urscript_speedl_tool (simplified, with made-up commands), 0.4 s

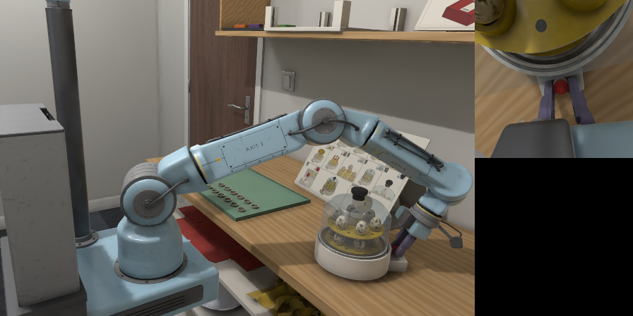R 410 468 809, -42 91 2, 4 -1 100, 20. Base. Camera 514, 1 30 96, 100 -4 0

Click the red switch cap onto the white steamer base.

speedl(in_tool([0.009, 0.000, -0.019, 0.00, 0.00, 0.00]), a=5)
rq_move(217)
set_base([0.000, 0.000, 0.000])
